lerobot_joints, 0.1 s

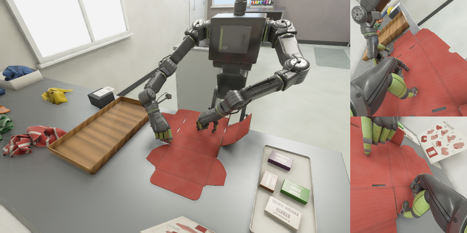R joints 57 22 -43 44 79 -60 -55, 648 -187 861, 5 7 -100, 58 81 9, 26, tips 18 18 106, 17 75 107, 6 44 74, -10 40 66, -21 39 60. L joints 73 17 -91 65 106 -50 -49, 532 -20 877, 0 -1 -100, -8 100 -1, 36, tips 17 -13 124, 15 -86 125, 6 -43 70, -9 -40 62, -21 -39 56. Torso joints 468. Base. Camera 1168 132 1450, -71 -36 -60, -41 91 -6
{"right_j1.pos": 56.7, "right_j2.pos": 22.1, "right_j3.pos": -42.8, "right_j4.pos": 43.6, "right_j5.pos": 79.4, "right_j6.pos": -59.8, "right_j7.pos": -55.1, "right_grip.pos": 27, "right_thumb_x.pos": 18.4, "right_thumb_y.pos": 18.3, "right_thumb_z.pos": 106.1, "right_index_x.pos": 16.5, "right_index_y.pos": 75.3, "right_index_z.pos": 107.0, "right_middle_x.pos": 6.1, "right_middle_y.pos": 43.5, "right_middle_z.pos": 74.4, "right_ring_x.pos": -9.8, "right_ring_y.pos": 40.1, "right_ring_z.pos": 66.2, "right_little_x.pos": -21.3, "right_little_y.pos": 39.2, "right_little_z.pos": 59.9, "left_j1.pos": 73.4, "left_j2.pos": 16.9, "left_j3.pos": -91.0, "left_j4.pos": 64.7, "left_j5.pos": 105.9, "left_j6.pos": -49.9, "left_j7.pos": -48.9, "left_grip.pos": 38, "left_thumb_x.pos": 16.8, "left_thumb_y.pos": -13.3, "left_thumb_z.pos": 124.0, "left_index_x.pos": 14.9, "left_index_y.pos": -85.6, "left_index_z.pos": 125.4, "left_middle_x.pos": 6.1, "left_middle_y.pos": -43.1, "left_middle_z.pos": 70.2, "left_ring_x.pos": -9.5, "left_ring_y.pos": -40.2, "left_ring_z.pos": 62.0, "left_little_x.pos": -20.7, "left_little_y.pos": -39.3, "left_little_z.pos": 56.1, "t1.pos": 467.7, "forward.pos": 0.0, "left.pos": 0.0, "turn_left.pos": 0.0}

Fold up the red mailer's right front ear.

{"right_j1.pos": 56.3, "right_j2.pos": 20.4, "right_j3.pos": -43.3, "right_j4.pos": 43.9, "right_j5.pos": 78.2, "right_j6.pos": -58.5, "right_j7.pos": -53.5, "right_grip.pos": 27, "right_thumb_x.pos": 20.8, "right_thumb_y.pos": 18.9, "right_thumb_z.pos": 106.3, "right_index_x.pos": 16.5, "right_index_y.pos": 75.4, "right_index_z.pos": 107.0, "right_middle_x.pos": 6.1, "right_middle_y.pos": 43.5, "right_middle_z.pos": 74.5, "right_ring_x.pos": -9.8, "right_ring_y.pos": 40.2, "right_ring_z.pos": 66.5, "right_little_x.pos": -21.1, "right_little_y.pos": 39.3, "right_little_z.pos": 59.9, "left_j1.pos": 72.2, "left_j2.pos": 19.4, "left_j3.pos": -90.0, "left_j4.pos": 65.1, "left_j5.pos": 106.3, "left_j6.pos": -50.7, "left_j7.pos": -51.4, "left_grip.pos": 46, "left_thumb_x.pos": 15.0, "left_thumb_y.pos": -5.9, "left_thumb_z.pos": 124.1, "left_index_x.pos": 14.9, "left_index_y.pos": -87.6, "left_index_z.pos": 125.4, "left_middle_x.pos": 6.1, "left_middle_y.pos": -44.1, "left_middle_z.pos": 68.1, "left_ring_x.pos": -10.5, "left_ring_y.pos": -41.2, "left_ring_z.pos": 61.0, "left_little_x.pos": -20.3, "left_little_y.pos": -40.1, "left_little_z.pos": 55.1, "t1.pos": 467.5, "forward.pos": -0.1, "left.pos": 0.1, "turn_left.pos": 0.0}
